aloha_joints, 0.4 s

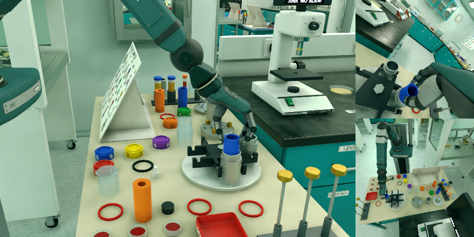R joints 4 42 97 2 3, 690 -27 139, 2 3 -100, 99 -11 1, 33, tips 15 21 124, 21 69 125, 4 69 125. Torso joints 643. Base. Camera 554 -738 485, 0 92 -39, 100 0 0
[0.069, 0.739, 1.702, 0.041, 0.048, 0.34, 0.015, 0.021, 0.124, 0.021, 0.069, 0.125, 0.004, 0.069, 0.125, 0.643, 0.000, 0.000, 0.000]

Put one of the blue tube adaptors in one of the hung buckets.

[0.070, 0.791, 1.692, 0.001, 0.049, 0.19, 0.016, 0.033, 0.122, 0.021, 0.061, 0.124, 0.004, 0.066, 0.124, 0.643, 0.000, 0.000, 0.000]
